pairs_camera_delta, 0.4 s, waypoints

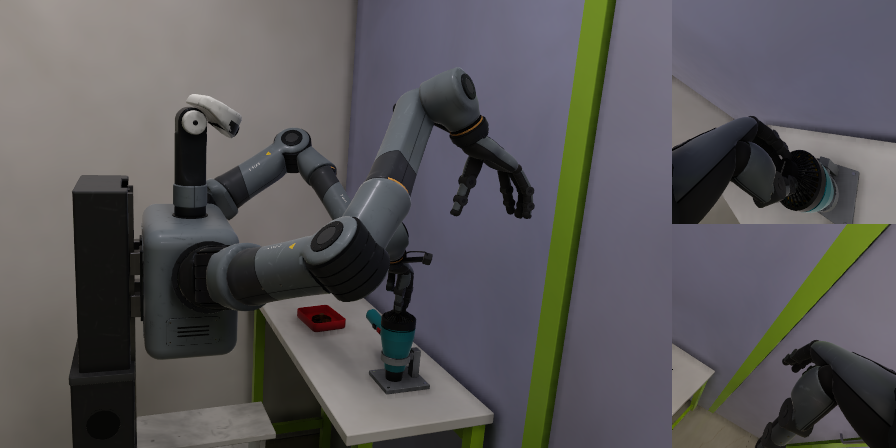R 267 -27 1072, -6 97 22, 95 -1 31, 96, tips 17 -13 122, 29 106 123, 6 107 125, -18 107 121. L 159 198 1483, -6 97 22, -31 19 -93, 22, tips 16 -28 123, 25 -66 124, 6 -67 124, -13 -40 59. Base. Camera 717, 6 -97 -22

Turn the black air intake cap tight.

R: position x=+1 y=+0 z=+1 rotation rx=-0.1 ry=+0.0 rz=+0.0 thumb thumb_x=+0 thumb_y=+0 thumb_z=+0 | L: position x=+0 y=+0 z=+1 rotation rx=-2.4 ry=+47.8 rz=+10.7 grip=-15 thumb thumb_x=+5 thumb_y=-36 thumb_z=-16 index index_x=-2 index_y=+19 index_z=-7 middle middle_x=+0 middle_y=+17 middle_z=-7 ring ring_x=+0 ring_y=-1 ring_z=-2 | base forward=+0 left=+0 turn_left=+0.0
